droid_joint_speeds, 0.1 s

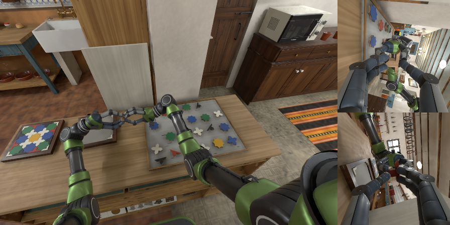R joints -9 33 69 62 -97 -78, 619 96 948, -15 97 20, 7 -19 98, 13, tips 0 -16 145, 12 14 146, -12 14 146. L joints 15 21 81 120 -89 105, 614 124 956, 14 -97 -19, 6 -18 98, 24, tips 0 21 145, 12 -20 146, -12 -20 146. Torso joints 494. Base. Head -12 47. Camera 113 -16 1499, 66 -14 -73, -21 -98 0

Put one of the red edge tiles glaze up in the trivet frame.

[0.00, 0.00, 0.00, 0.00, 0.00, 0.00, 1.00, 0.000, 0.000, 0.000, 0.000, 0.000, 0.000, 0.000, 0.000, 0.000, 0.00, 0.00, 0.00, 0.00, 0.00, 0.00, 0.79, 0.000, 0.000, 0.000, 0.000, 0.000, 0.000, 0.000, 0.000, 0.000, 0.000, 0.000, 0.000, 0.00, 0.00, 0.00]
